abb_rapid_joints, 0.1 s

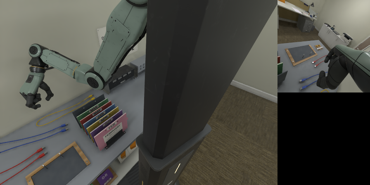R joints -36 26 80 44 -108 -80, 409 406 1039, -11 2 -99, -64 76 9, 21, tips 22 28 129, 23 85 130, 8 52 90, -13 48 80. Torso joints 832. Base. Camera -260 237 1552, 63 -39 -67, -53 -85 0
MoveAbsJ [-35.5,26.2,79.7,44.1,-108.2,-80.0], vmax, fine, tool0;
g_MoveTo 21.2;
Set_thumb [22.2,28.3,128.9];
Set_index [22.7,84.8,130.0];
Set_middle [7.8,52.4,89.9];
Set_ring [-13.5,48.2,79.7];
Set_torso [831.9];
Set_base [0.0,0.0,0.0];

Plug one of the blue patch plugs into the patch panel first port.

MoveAbsJ [-34.7,28.4,73.4,43.7,-108.3,-77.8], vmax, fine, tool0;
g_MoveTo 21.4;
Set_thumb [22.2,28.2,128.9];
Set_index [22.6,85.1,130.2];
Set_middle [7.8,52.9,89.9];
Set_ring [-12.7,48.2,79.8];
